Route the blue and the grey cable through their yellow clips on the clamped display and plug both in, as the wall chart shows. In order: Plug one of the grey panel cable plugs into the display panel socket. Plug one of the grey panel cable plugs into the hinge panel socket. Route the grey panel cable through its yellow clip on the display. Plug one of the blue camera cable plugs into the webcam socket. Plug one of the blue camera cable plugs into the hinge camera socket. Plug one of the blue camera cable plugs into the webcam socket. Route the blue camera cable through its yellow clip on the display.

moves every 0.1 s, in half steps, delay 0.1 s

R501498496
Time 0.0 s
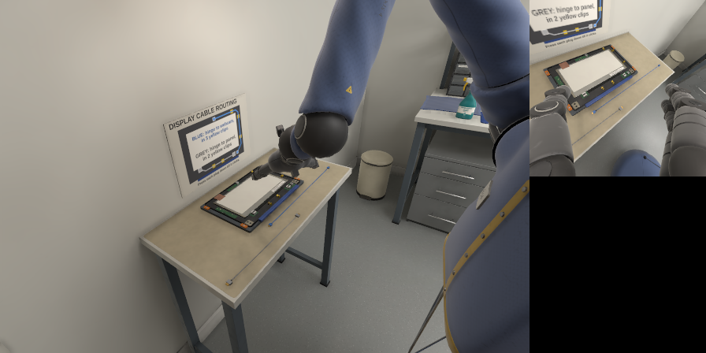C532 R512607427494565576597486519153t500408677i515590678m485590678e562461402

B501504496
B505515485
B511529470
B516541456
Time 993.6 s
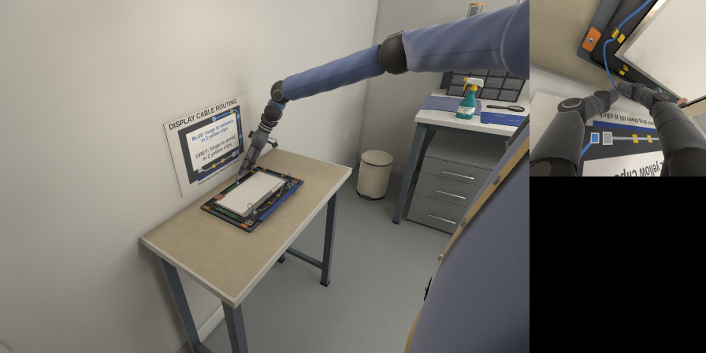C532 R475654519450586487501485401030t500491675i515508676m485579678e602537471

R505494487496480505500
R506494490498482506500e477496498
R505494487498482506500
R507496488499480504500
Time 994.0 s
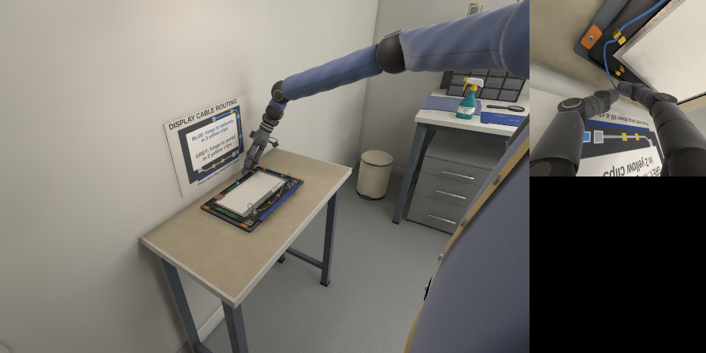C532 R476653517449583477515482403030t500491675i515508676m485578678e600536471

R505496487497480503500
R506496485497480503500
R508496486499480504500
R507496488499482504500
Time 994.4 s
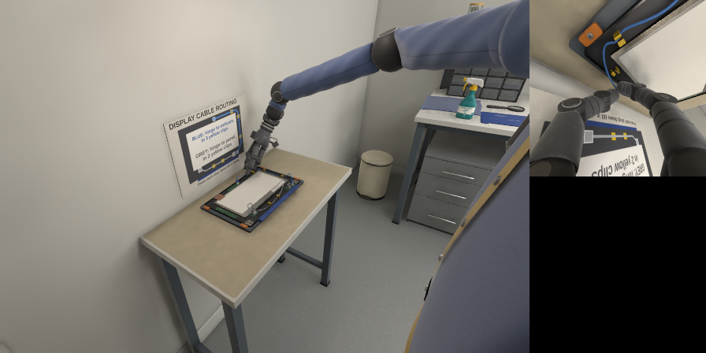C532 R477653514451581468529481406030t500491675i515508676m485578678e596535471

R503496493499488504500
hold
hold
R501496496
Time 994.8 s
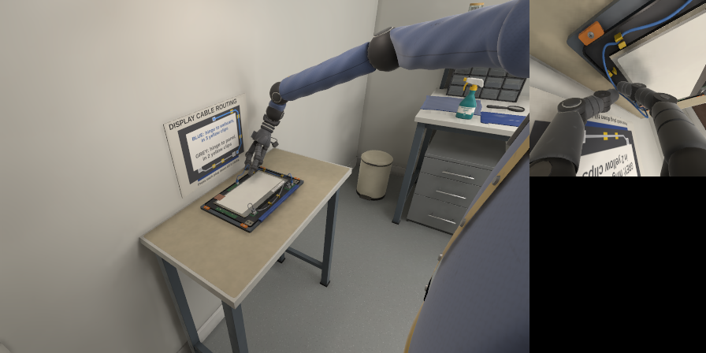C532 R478653513452579463538481409030t500491675i515508676m485578678e593534471

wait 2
R504498495493498502500
R506500496488496504500
R506502496484496507500
R505500498484496509500
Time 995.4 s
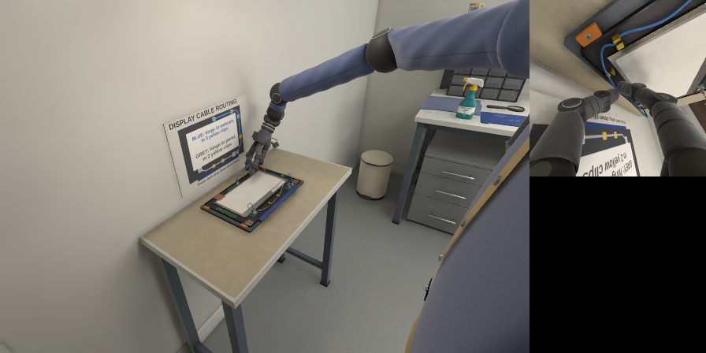C532 R478653513451577459539478411030t500491675i515508676m485578678e591536470

R503502497484494509500
R503502497484494507500
R501504498484496507500
R503502499486496508500
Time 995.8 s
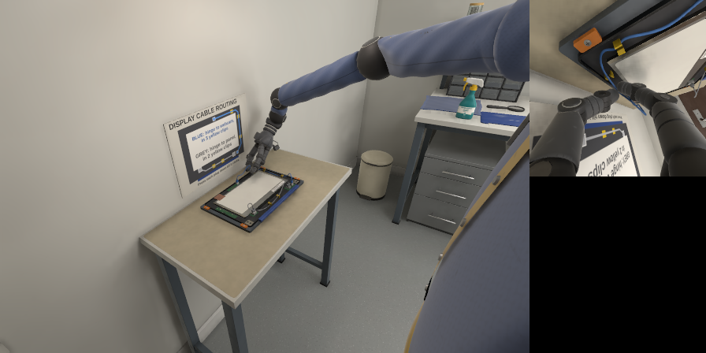C532 R479654513448568448545469416030t500491675i515508676m485578678e581542467

R501500496492498505500
hold
hold
hold
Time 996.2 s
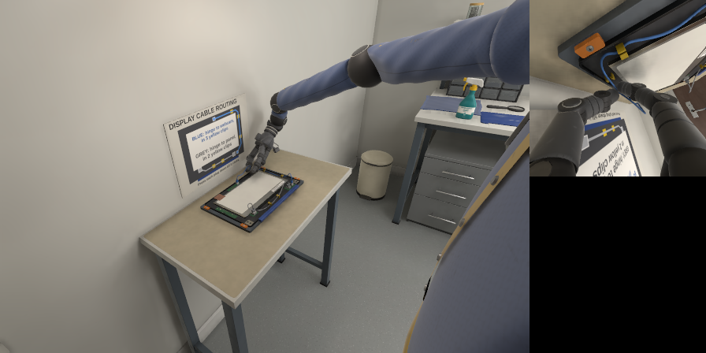C532 R479655513447563444546466418030t500491675i515508676m485578678e578544465

hold
R501500496495498502500
R501500496490498505500
R501502496487498506500
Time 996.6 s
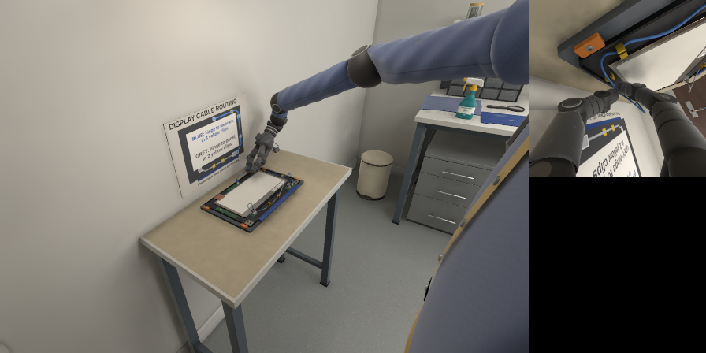C532 R479655513447561442548465420030t500491675i515508676m485578678e574547463

R501500496489498506500
R502500494489496506500
R502496494489496506500e449574455
R501498492487498506500e460584453
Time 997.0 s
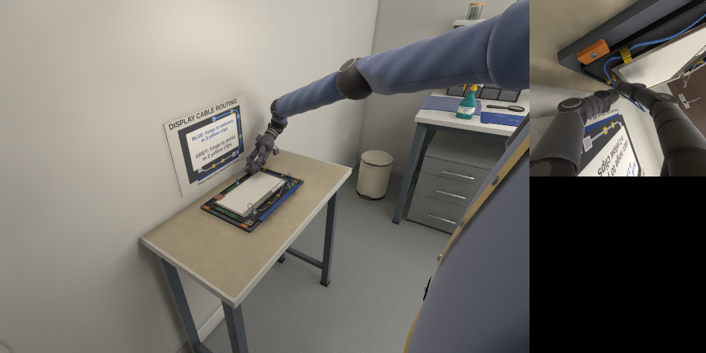C532 R479655514446555436550461423030t500491675i515508676m485578678e568553459

R504498491488498504500e475586454
R507500488492498503500
hold
hold
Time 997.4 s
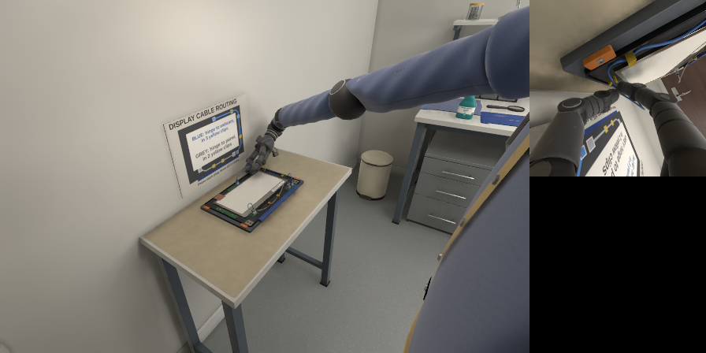C532 R479656515446549431553456428030t500491675i515508676m485578678e562566452

hold
hold
hold
Rt500497502i500514502
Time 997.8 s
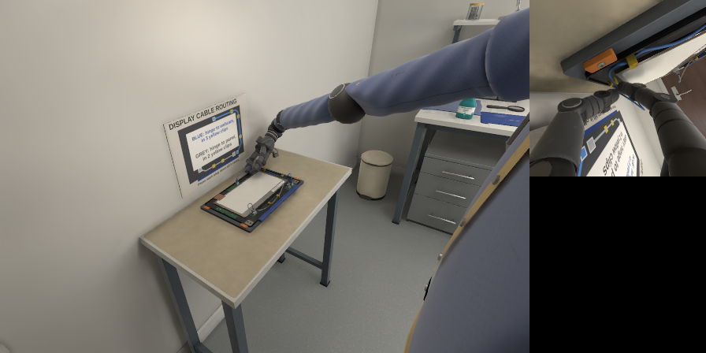C532 R479656515445548431553456427030t500491675i515508676m485578678e562567451

hold
Rt500497501i500513502
hold
hold
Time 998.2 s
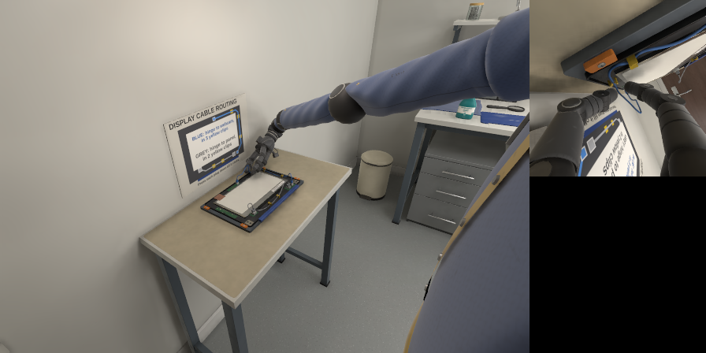C532 R479656515445548431553456427040t500488676i515522678m485578678e562567451

hold
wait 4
R504486491505504498500
R505484493510506495500
R508478497515506495500e537432542
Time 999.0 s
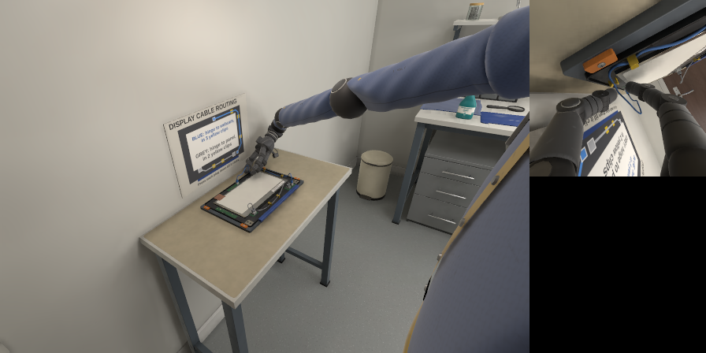C532 R478656515444549433552457426040t500488676i515522678m485578678e563564453

R507482498516506493500
R504480501516508491500
R506482502517510489500
R507486503515512489500
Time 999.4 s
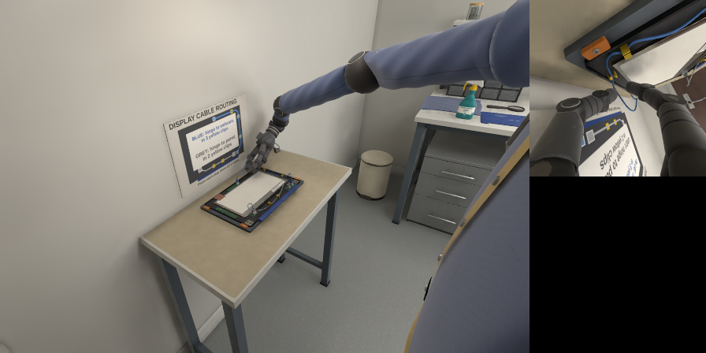C532 R479653516444559442546463419040t500488676i515522678m485578678e575548463

R510488502513512488500
R508486501513514490500
R507486503513514490500
R510488502513514490500
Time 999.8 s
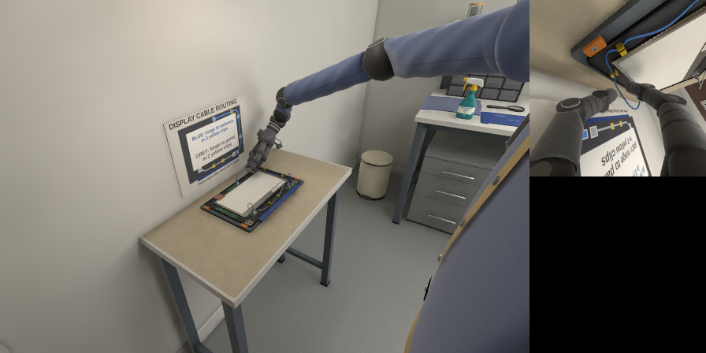C532 R481651517443568453535469412040t500488676i515522678m485578678e590541469

R506488500513514490500
R506486502510512491500
R504490501506508496500
R501494498
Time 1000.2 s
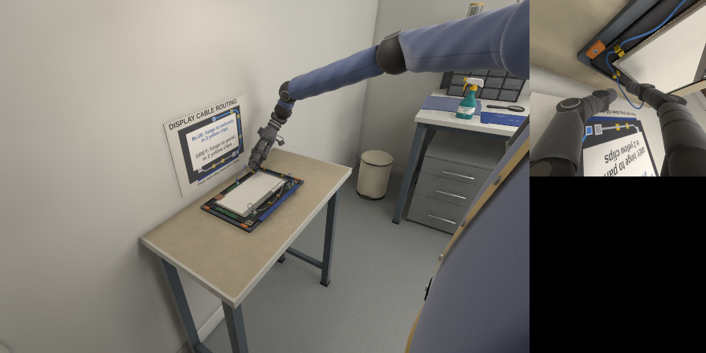C532 R482650519444575464525473407040t500488676i515522678m485578678e600537471

hold
hold
Rt500492500i500504500m500490500
Rm500477503
Ri500504500m500477503
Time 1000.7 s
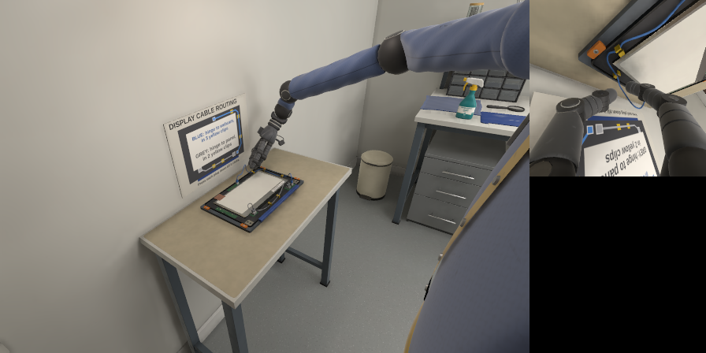C532 R482650519444575465524474407041t500487676i515523678m485577678e602537471

Rm500477501
Rm500477499
Rm500477498
Rm500480498
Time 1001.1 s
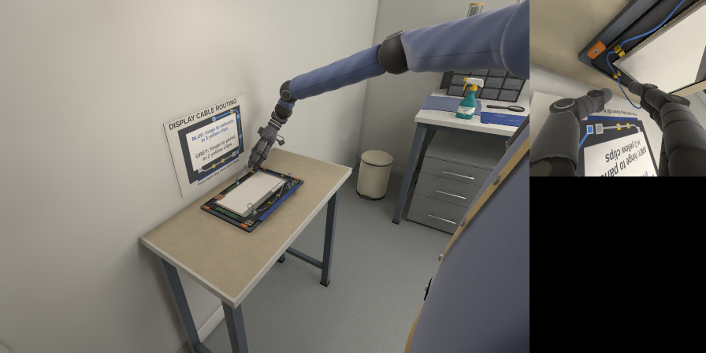C532 R482650519444575465524474407035t500480676i515526678m485548680e602537471

Rm500484498
hold
hold
hold
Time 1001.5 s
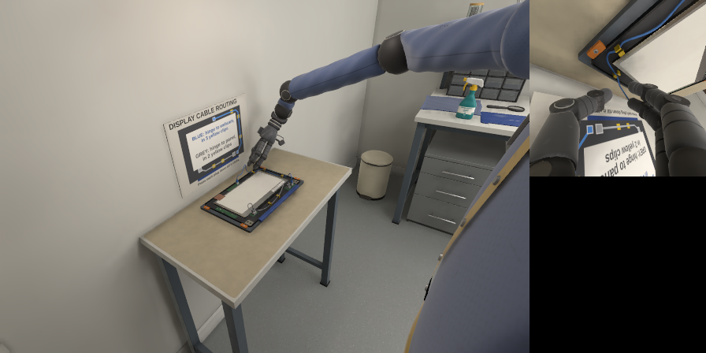C532 R482650519444575465524474407024t500480676i515526678m485526678e602537471

R503496497503510497500
R505496498508520497500m500499500
R507496498510524495500
R507496498508524495500
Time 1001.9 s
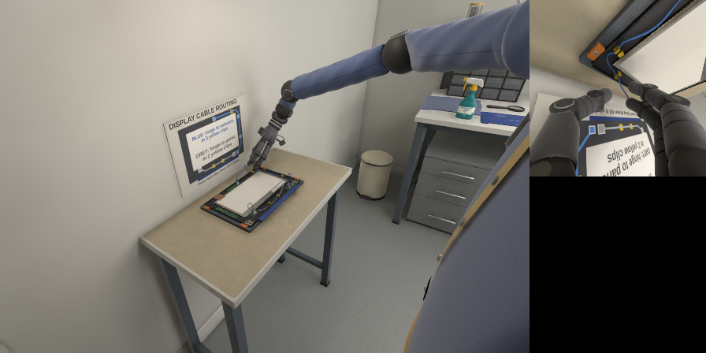C532 R483650519443577470518476405024t500480676i515527678m485525678e607537472

R503496499508524497500
R502496501508524497500
R504496500510524495500
R504496500510524495500
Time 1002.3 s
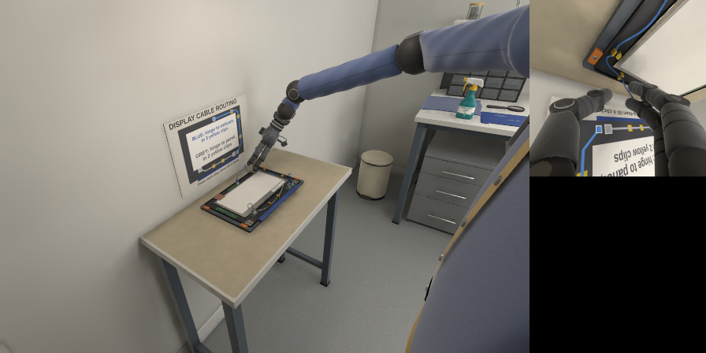C532 R484650520442580485500481402023t500480676i515527678m485525678e617538472

R504496500510524497500
R503496499508524497500
R503496499508524495500
R503496499510524495500
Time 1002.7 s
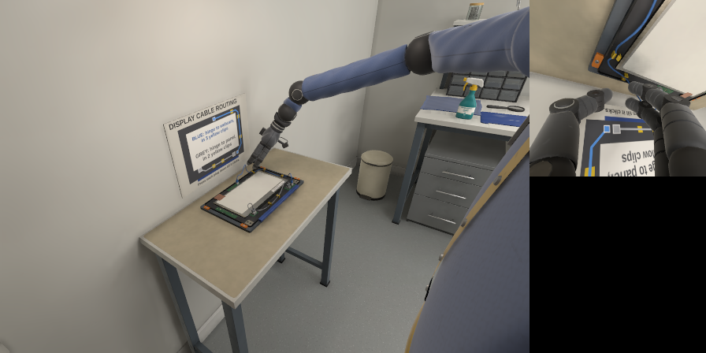C532 R484650521443582500482488402023t500480676i515527678m485525678e623539472

R504496500510524495500
R504498500510524497500
R503498499508524497500
R503498499508522497500
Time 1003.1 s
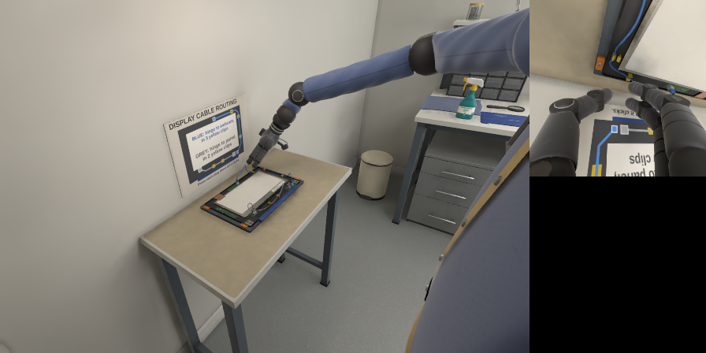C532 R485650522447584515465496406023t500480676i515527678m485525678e626539472

R501496498506514496500
hold
hold
hold
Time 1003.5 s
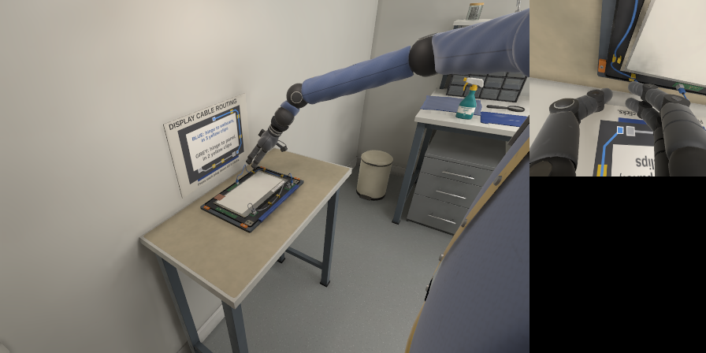C532 R486650523451584524456500410023t500480676i515527678m485525678e625540472

R506492496499490497500
R510488495496480494500
R514486497495474492500
R514488497495472492500
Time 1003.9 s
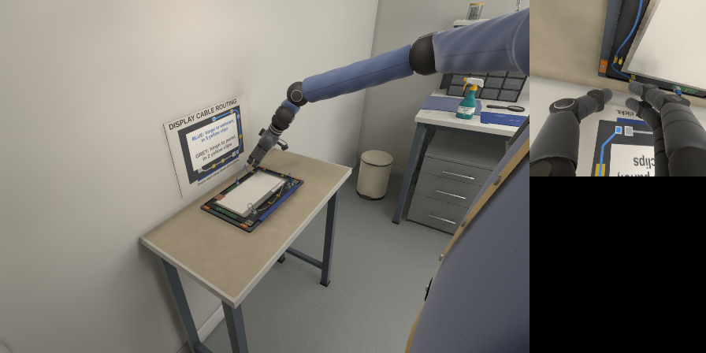C532 R487649522452585520462500408023t500480676i515527678m485525678e625539472

R514488497495474492500
R515488495495474492500
R513490494495474490500
R513490494495474490500
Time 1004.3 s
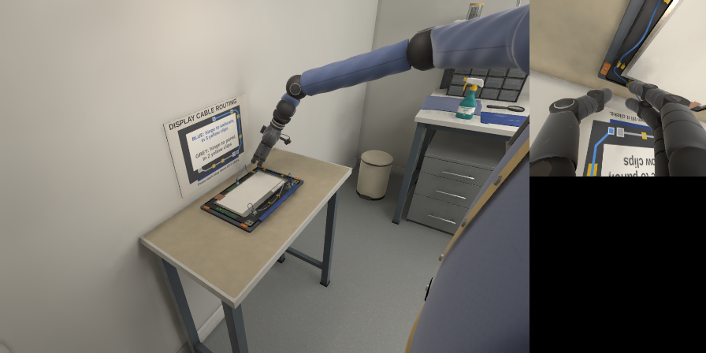C532 R490648521454588507480498402023t500480676i515527678m485525678e623535473

R510494491495474492500e457482505
R510496491495474492500
R508498490495474490500
R509502488495474490500
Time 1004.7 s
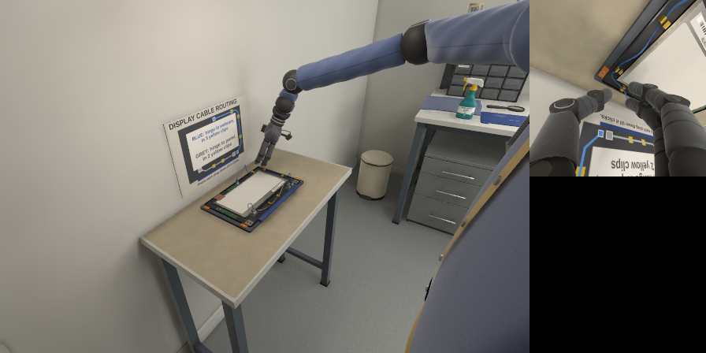C532 R492647520459591496499495400023t500480676i515527678m485525678e617531473

R507502488495474490500
R509504488495474490500
R507502488493472491500
R507502488495476492500
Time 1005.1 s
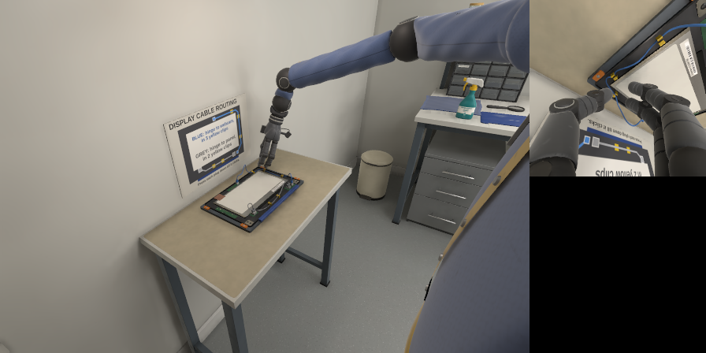C532 R494649518467593485517491402023t500480676i515527678m485525678e608528473

R504500491498484493500
R502496494500494496500
R501496496
hold
